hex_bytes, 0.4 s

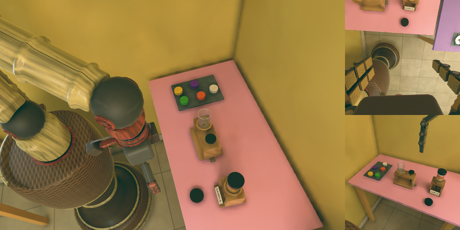R -115 585 218, 0 100 0, 35 0 -94, 132. Base. Camera 1035, -8 85 53, 100 9 0

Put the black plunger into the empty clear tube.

7F58057FC8008008000009F270A800
